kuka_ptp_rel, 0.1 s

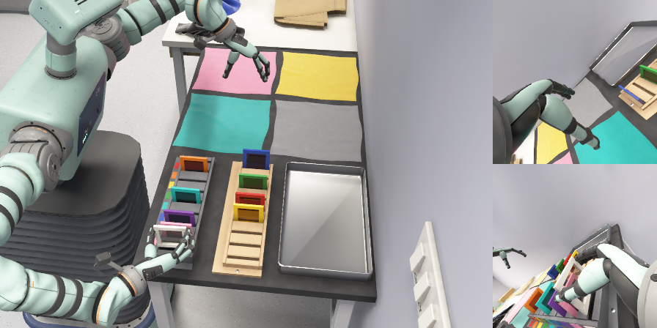R joints 20 111 -55 127 40 63 83, 383 -268 98, -1 100 0, 100 1 0, 64, tips 12 2 106, 17 78 106, 3 79 105. L joints 108 69 -57 122 117 -116 116, 500 136 233, 0 0 -100, -100 0 0, 81, tips 13 10 103, 18 -89 104, 3 -90 105. Torso joints 137. Base. Camera 628 -935 973, -8 71 -70, 99 11 0

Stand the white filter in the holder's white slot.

R: GRIP(49.5)
